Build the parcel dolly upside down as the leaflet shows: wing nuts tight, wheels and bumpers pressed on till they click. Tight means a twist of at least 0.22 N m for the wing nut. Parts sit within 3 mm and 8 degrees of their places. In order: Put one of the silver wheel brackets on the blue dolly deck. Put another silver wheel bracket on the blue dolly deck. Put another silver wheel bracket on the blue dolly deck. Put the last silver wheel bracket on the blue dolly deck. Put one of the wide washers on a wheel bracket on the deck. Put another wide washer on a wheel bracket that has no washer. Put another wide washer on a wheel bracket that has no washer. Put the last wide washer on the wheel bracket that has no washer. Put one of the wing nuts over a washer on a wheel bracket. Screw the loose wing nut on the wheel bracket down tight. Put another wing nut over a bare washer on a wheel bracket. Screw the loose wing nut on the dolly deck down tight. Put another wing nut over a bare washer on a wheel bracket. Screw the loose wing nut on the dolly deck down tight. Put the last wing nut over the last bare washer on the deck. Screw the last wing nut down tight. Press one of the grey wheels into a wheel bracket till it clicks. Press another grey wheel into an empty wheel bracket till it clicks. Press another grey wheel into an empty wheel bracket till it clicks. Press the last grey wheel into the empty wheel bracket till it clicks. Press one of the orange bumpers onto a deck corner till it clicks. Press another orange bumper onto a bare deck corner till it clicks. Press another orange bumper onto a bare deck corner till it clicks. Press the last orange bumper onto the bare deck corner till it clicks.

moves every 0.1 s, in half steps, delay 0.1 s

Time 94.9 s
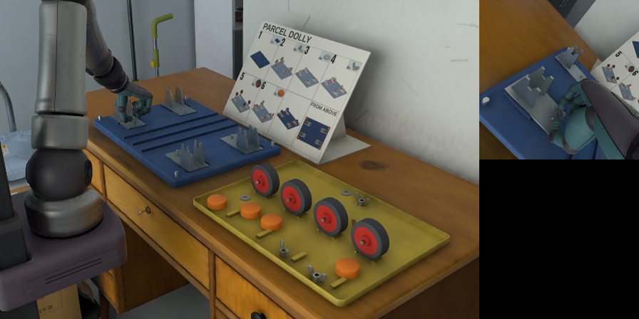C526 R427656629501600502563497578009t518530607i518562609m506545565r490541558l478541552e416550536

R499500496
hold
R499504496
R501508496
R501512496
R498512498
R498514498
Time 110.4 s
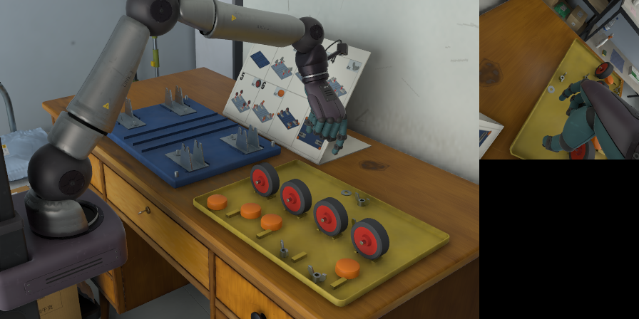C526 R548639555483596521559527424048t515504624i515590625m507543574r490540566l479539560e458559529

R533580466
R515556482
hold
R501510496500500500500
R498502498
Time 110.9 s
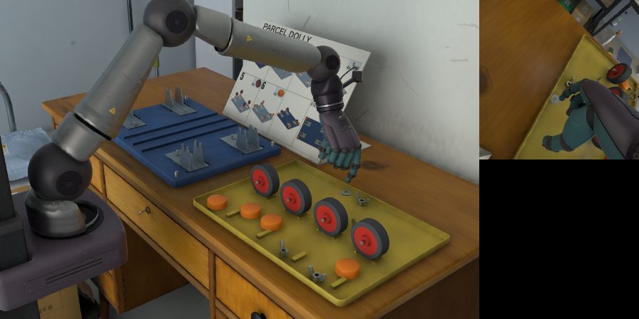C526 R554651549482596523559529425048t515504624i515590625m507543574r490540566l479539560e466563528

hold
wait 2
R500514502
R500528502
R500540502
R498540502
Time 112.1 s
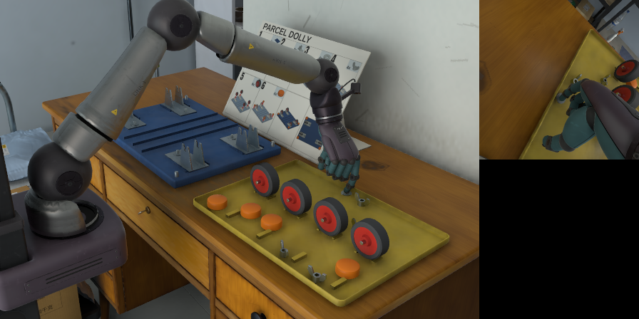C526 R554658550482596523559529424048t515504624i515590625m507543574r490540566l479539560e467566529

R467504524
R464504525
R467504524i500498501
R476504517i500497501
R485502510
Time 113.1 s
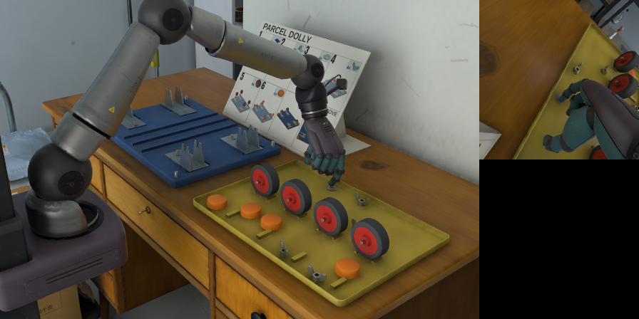C526 R547657555482596523559529425042t516507622i515583621m507543574r490540566l479539560e463563530

R508482487489500492500t500509490i501495496
R513492482482500485500t500503496
R515496476475498478500t501505498i501496500
R518502470471498476500t500505498i500496498r500500499l500500499
R518510470469498476500t500503500i500498500r500500501l500499500
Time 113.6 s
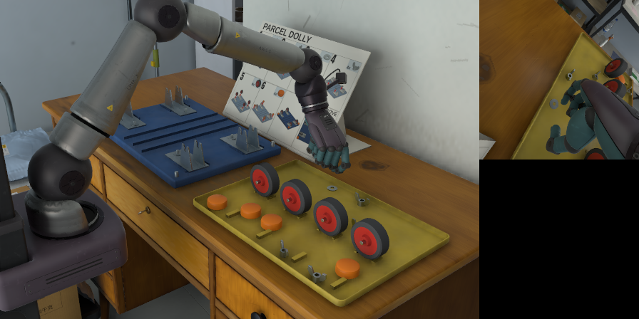C526 R549653553488598515560519423024t517519607i517573608m507543574r490540566l479539560e461562532

R516522474475500478500t500504499i501494498m500500499r500500499l500500499
R511532481482500485500t500500501i500500501m500500501r500500501l500500501
R508526489489500490500
hold
R501506496
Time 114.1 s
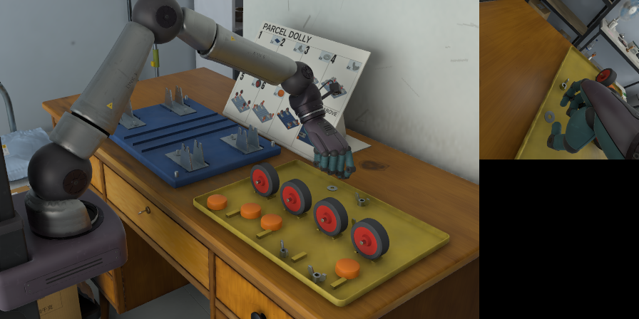C526 R552657548501600499562499422019t516523606i517570607m507543574r490540566l479539560e459565539

Ri500501500r500500499
hold
hold
R500508498
R500516498
R500528498
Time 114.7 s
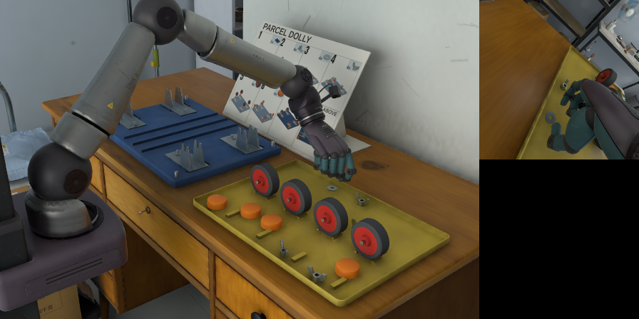C526 R552658547502600498562497422020t516523607i517572608m507543575r490540566l479539560e459566540

R498534498
R498534498
R498528498
R500518498
hold
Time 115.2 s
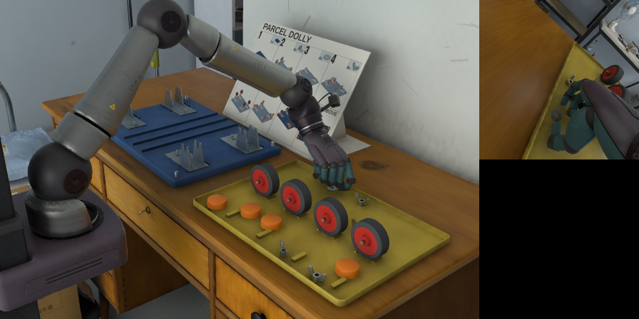C526 R552664547501600498562498422020t516523607i517572608m507543575r490540566l479539560e461568541

hold
hold
Rt501505500i500495500
hold
Ri501495500
R498500498i501495500
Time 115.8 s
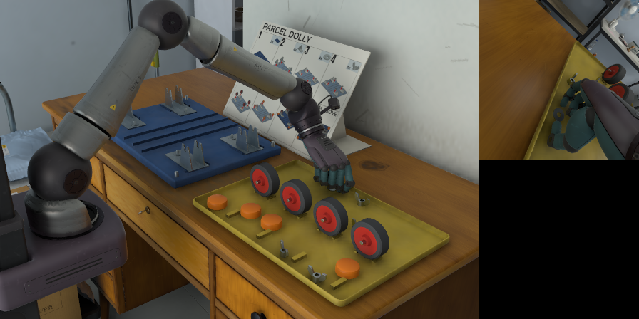C526 R552666547501600498562498422015t517526606i517568608m507543575r490540566l479539560e461569542

Ri500495500
Rt500502500i500495500
Rt500503500i500495500
Rt500499500i500499500
Rt500502498i500497498m500500498r500500499l500500498
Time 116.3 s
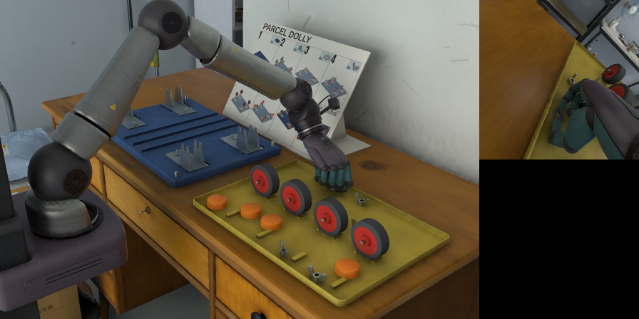C526 R552665547502600498562498422010t517528607i518562608m507543575r490540566l479539560e461569542

Rt501504498i501497498m500500497r500500497l501500497
Ri501496498m500500497
Rm500500497r500500497l501501497
Rm500500497r500500497
Rm500500497l500500498
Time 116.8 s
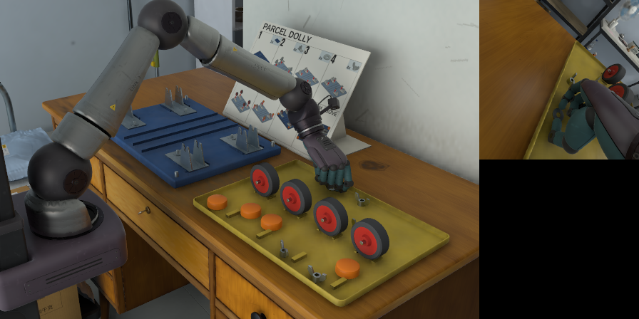C526 R552666547502600498562498422009t518529607i518563608m507544570r490540562l479540556e461569542

Rm500500497r500500497l500500498
hold
Rm500500497r500501498l500501498
R498488498
R498466500500498500500
R491438509500494500500m500501499r500501499l500501499
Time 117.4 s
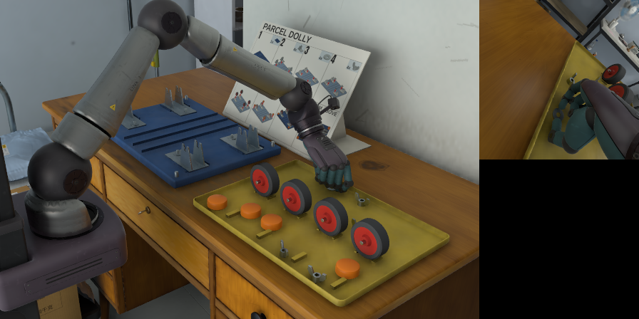C526 R552665547501600498562498422009t518529607i518563608m507544565r490541558l479541553e461569542

R479412523500488498500
R460402545500480498500
R441408565500472500500
R425424581500466500500
R415442593500462500500
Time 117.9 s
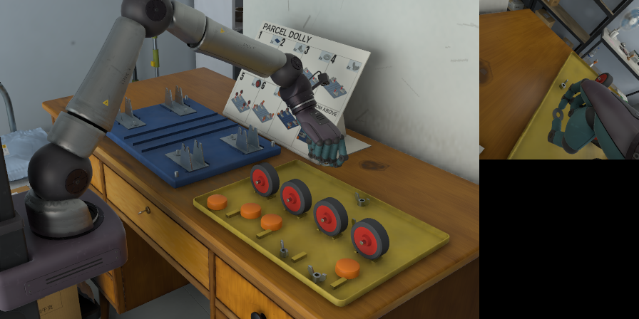C526 R547650553502600498569497428010t518529607i518563608m507545564r490542557l478542552e452561538

R410458601500458500500
R407470603500456502500
R407478604502456502500
R405484604502456500500
R405490606502456500500
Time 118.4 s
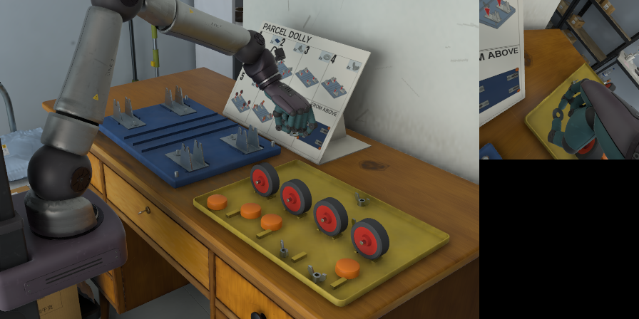C526 R530642573502600499587497450010t518529607i518563608m507545564r490542557l478542552e440553535

R403494606500454500500
R403496606500454500500e474492497
R403498604500454500500
R405498604502454502500
R405498606502456502500
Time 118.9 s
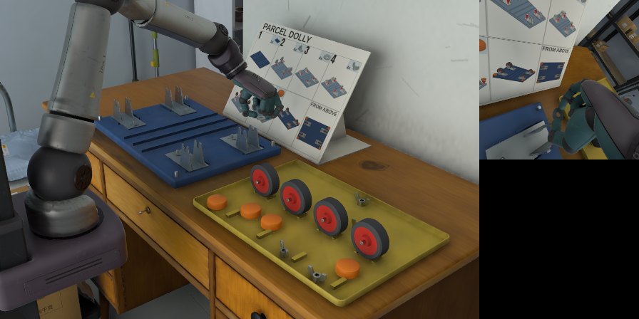C526 R511641595503600500598497479010t518529607i518563608m507545564r490542557l478542552e433551535

R405498606502456500500t499502498r499501500
R403500608502454500500
R405502606502454500500
R405504604502454500500
R405506606502454500500
